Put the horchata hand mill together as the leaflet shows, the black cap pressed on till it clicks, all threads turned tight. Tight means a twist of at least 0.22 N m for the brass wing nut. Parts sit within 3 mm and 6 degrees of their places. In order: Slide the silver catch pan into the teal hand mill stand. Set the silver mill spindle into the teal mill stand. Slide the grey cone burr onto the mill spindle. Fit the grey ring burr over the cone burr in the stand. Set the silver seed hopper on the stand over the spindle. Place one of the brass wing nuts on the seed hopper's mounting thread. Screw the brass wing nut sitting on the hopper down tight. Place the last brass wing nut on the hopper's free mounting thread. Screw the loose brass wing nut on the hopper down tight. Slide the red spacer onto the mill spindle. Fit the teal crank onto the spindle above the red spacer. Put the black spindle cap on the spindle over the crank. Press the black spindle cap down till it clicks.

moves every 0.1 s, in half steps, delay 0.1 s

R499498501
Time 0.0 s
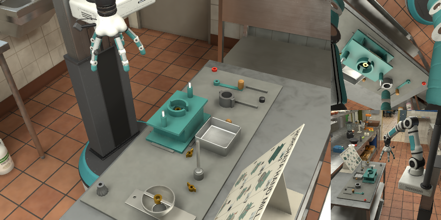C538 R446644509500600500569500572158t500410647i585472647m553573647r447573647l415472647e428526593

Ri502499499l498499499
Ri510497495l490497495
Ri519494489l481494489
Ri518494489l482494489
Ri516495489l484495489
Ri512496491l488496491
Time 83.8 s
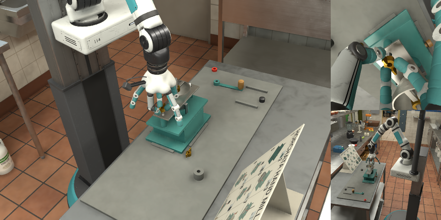C538 R481676474497600500553502584020t500487645i589471645m512516646r488517645l411471645e444536529

hold
hold
hold
hold
hold
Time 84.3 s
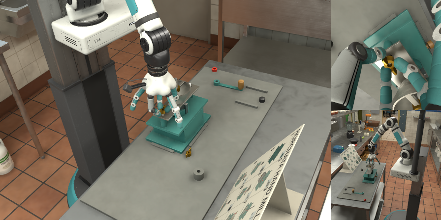C538 R481677474497600500554502584020t500487645i589471645m512516646r488517646l411471645e445537528

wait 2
R496502499t500505498m494496497r506496497
R496506499t500499500m500499500r500499500
R497506500m500501500r500501500
R497504500r500501500
Rt500499499m500500499r500500499
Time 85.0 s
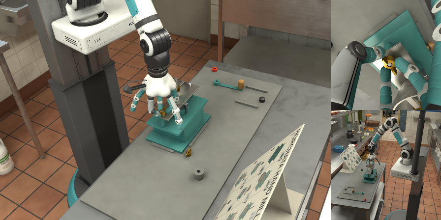C538 R481679474497600500554502584024t500485646i589471645m513518647r486519646l411471645e445537527

Rt500499500m500501500r500501500
R496500499t500495500i502499499m503504499r498504499l498499499
R494496495t500488501i512496493m506508500r495508500l489496494
R490484490t500485501i516495490m507510500r492512500l484495491
R485472484499502499500t500485501i516495490m507510501r492511501l485495490
R481462468500514497500t500486501i512496491m507509501r493509501l488496491
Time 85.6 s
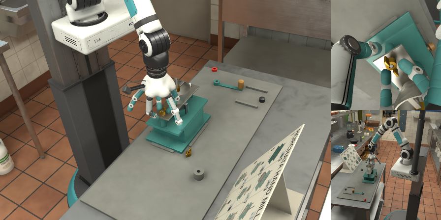C538 R480677473497600500554502584043t500474646i598468640m518525646r482526646l402468640e444537527

R479456453500528497500t500487500i508497493m507509500r493508500l491497493
R478456441500546497500t500488500i505498495m507509500r493508500l494498495
R482460440500562497500t500489500m507510500r493509500l497499497
R493474455500574497500t500489500i502499498m507510500r493509500
R503488470499582499500t500489500m507510500r493510500l499500499
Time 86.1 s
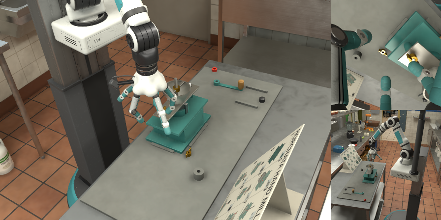C538 R475667459500600500579500562079t500454647i612464630m528538647r471539647l388464630e439536526

R511496477500584500500t500489500m507510500r493510500
R513498480500586500500t500489500m507510500r493510500
R512498481500586500500t500489500m507510500r493510500
R514500483499586499500t500489500m507509500r493509500
R521504489499586499500t500489500m507509500r493509500
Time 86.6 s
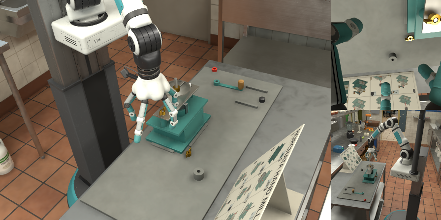C538 R478665452500600500599500486114t500437647i612463629m538553647r461554647l387464629e440539523

R531512499500586500500t500491500m505507500r495507500
R546518510500584500500m503504500
R553528519500580500500m500501500r500501500
R543540518499564499500r501499500
R527546515499544499500
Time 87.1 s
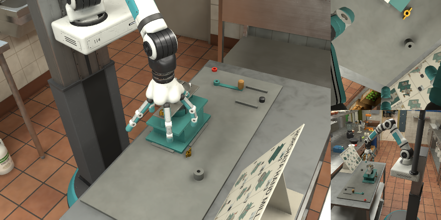C538 R489670453499600500558500419138t500425647i612463629m545562647r454563647l387464629e446543520

R512538508501522499500
R500528503
R490514502499500499500
R484502502
R480496501
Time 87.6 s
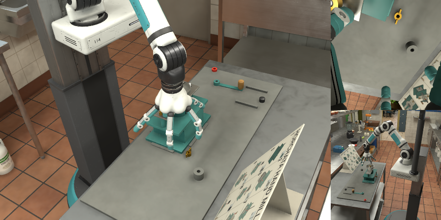C538 R492679455500600500540500408137t500424647i612463629m545562647r455562647l387464629e450547517

R476498502
R476500508
R476500514t500498499
R481498518t500497499
R488498522t500496499
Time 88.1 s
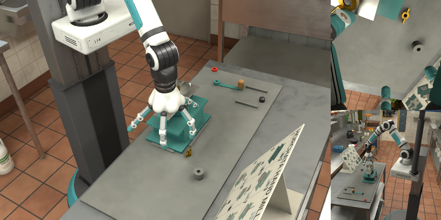C538 R487679456500600499540499408135t500427647i612463629m545562647r455562647l387464629e448545518

R495500526t500495499
R504500525
R509498522t500495499
R516498518
R522498512
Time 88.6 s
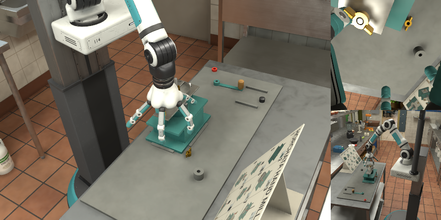C538 R487679461500600499541499409137t500424646i612463629m545562647r455562647l387464629e447543521

R523498505t500498500
R521498495
R518498489t500501501
R515498487t500503501
R511498485t500505501
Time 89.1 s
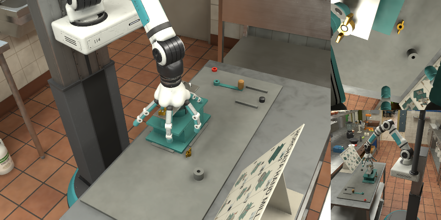C538 R492679461500600499541500409141t500418646i612463629m545562647r455562647l387464629e450545521

R505498486t500507501
R501496487t500509502
Rt500510502
Rt500510502
Rt500509501
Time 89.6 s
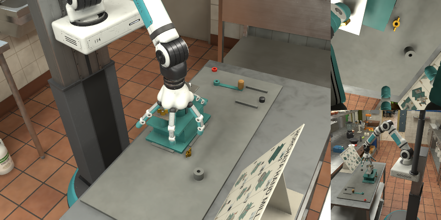C538 R494679459500600500540500408139t500420646i612463629m545562647r455562647l387464629e451546519

hold
Rt500506500
R497498497
hold
Rt500502500
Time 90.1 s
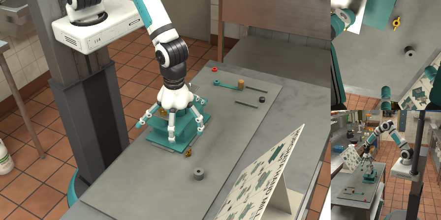C538 R494679459500600499540500408135t500427647i612463629m545562647r455562647l387464629e451546519

hold
Rt500501500
R497498494t500501500
R494498489t500500501
R490498485
